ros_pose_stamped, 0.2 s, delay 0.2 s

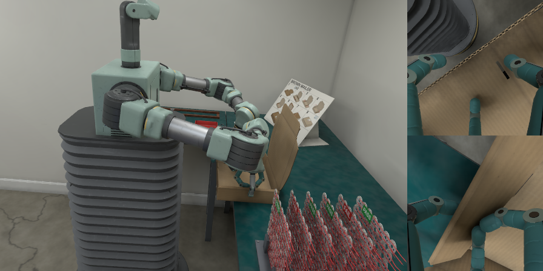R 472 -93 29, 1 -14 -99, 4 99 -14, 23, tips 0 -32 134, 8 11 120, -7 9 119. L 391 120 38, -30 8 -95, 15 99 4, 90, tips 0 53 147, 46 -26 147, -46 -27 147. Base. Camera 267 -1028 661, 2 91 -41, 100 1 7
right_pose: {position: {x: 0.4717, y: -0.0929, z: 0.0286}, orientation: {x: 0.020, y: 0.997, z: -0.071, w: 0.005}}
right_gripper: {position: 0.0225}
right_thumb: {thumb_x: 0.0000, thumb_y: -0.0322, thumb_z: 0.1344}
right_index: {index_x: 0.0082, index_y: 0.0112, index_z: 0.1201}
right_middle: {middle_x: -0.0072, middle_y: 0.0093, middle_z: 0.1191}
left_pose: {position: {x: 0.3907, y: 0.1200, z: 0.0379}, orientation: {x: -0.073, y: -0.985, z: -0.030, w: 0.152}}
left_gripper: {position: 0.0895}
left_thumb: {thumb_x: 0.0000, thumb_y: 0.0527, thumb_z: 0.1465}
left_index: {index_x: 0.0457, index_y: -0.0262, index_z: 0.1466}
left_middle: {middle_x: -0.0457, middle_y: -0.0265, middle_z: 0.1469}
base: {forward: 0.0000, left: 0.0000, turn_left: 0.000}

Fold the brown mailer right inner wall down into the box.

right_pose: {position: {x: 0.4687, y: -0.0969, z: 0.0165}, orientation: {x: 0.023, y: 0.997, z: -0.079, w: 0.000}}
right_gripper: {position: 0.0081}
right_thumb: {thumb_x: 0.0000, thumb_y: -0.0089, thumb_z: 0.1193}
right_index: {index_x: 0.0036, index_y: 0.0027, index_z: 0.1206}
right_middle: {middle_x: -0.0042, middle_y: 0.0028, middle_z: 0.1216}
left_pose: {position: {x: 0.3974, y: 0.1198, z: 0.0236}, orientation: {x: -0.074, y: -0.986, z: -0.029, w: 0.149}}
left_thumb: {thumb_x: 0.0000, thumb_y: 0.0528, thumb_z: 0.1468}
left_index: {index_x: 0.0456, index_y: -0.0264, index_z: 0.1470}
left_middle: {middle_x: -0.0459, middle_y: -0.0265, middle_z: 0.1471}
